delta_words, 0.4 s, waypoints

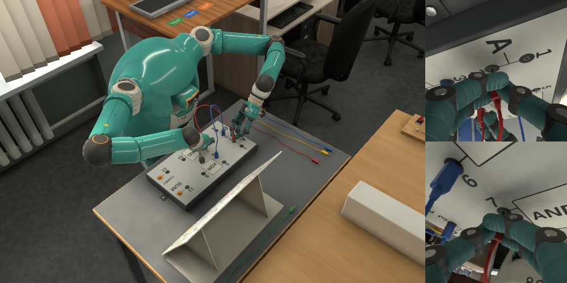R -88 1036 1006, 14 79 60, -95 27 -13, 0, tips 0 -9 145, 12 -4 141, -12 11 147. L 44 1036 1059, -49 78 -39, 43 -17 -89, 0, tips 0 9 145, 12 3 141, -12 -11 147. Base. Camera 1109, -4 71 70, 100 5 0

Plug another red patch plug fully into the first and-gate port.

R left 2 down 14 away 1 tipaway 0t500524486i500490494m500471484 L left 1 down 11 near 1 tipaway 0t500476486i500510494m500529483 B500500500
